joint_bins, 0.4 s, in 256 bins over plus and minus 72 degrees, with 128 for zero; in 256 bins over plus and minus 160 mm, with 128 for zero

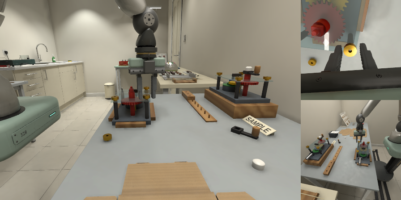R joints -12 23 1 118 -1 40 -88, 469 99 901, 0 0 -100, 98 19 0, 33. Torso joints 492. Base. Camera 451 -409 1029, 5 96 -28, 100 -6 -1

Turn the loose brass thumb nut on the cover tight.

145 129 148 128 115 128 56 38 128 128 128 128
